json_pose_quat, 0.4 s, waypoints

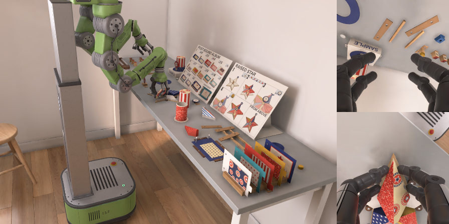R 405 -66 43, 0 -1 -100, -60 80 -1, 11, tips 18 -12 146, 18 14 146, -18 29 146, -18 -29 146. L 495 382 184, 52 23 -82, -45 89 -4, 56, tips 18 36 147, 18 -36 147, -18 -35 147, -18 36 147. Base. Camera -256 -1632 763, 38 81 -44, 91 -41 4
{"right": {"position": [0.405, -0.066, 0.043], "rotation": [0.000, 0.318, -0.948, 0.003], "gripper": 0.011, "thumb": [0.018, -0.012, 0.146], "index": [0.018, 0.014, 0.146], "middle": [-0.018, 0.029, 0.146], "ring": [-0.018, -0.029, 0.146]}, "left": {"position": [0.495, 0.382, 0.184], "rotation": [0.293, -0.226, 0.928, 0.050], "gripper": 0.056, "thumb": [0.018, 0.036, 0.147], "index": [0.018, -0.036, 0.147], "middle": [-0.018, -0.035, 0.147], "ring": [-0.018, 0.036, 0.147]}, "base": [0.000, 0.000, 0.000]}

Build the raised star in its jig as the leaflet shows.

{"right": {"position": [0.408, -0.065, 0.030], "rotation": [-0.001, 0.318, -0.948, 0.003], "gripper": 0.000, "thumb": [0.018, -0.004, 0.142], "index": [0.018, 0.002, 0.142], "middle": [-0.018, 0.015, 0.142], "ring": [-0.018, -0.015, 0.143]}}
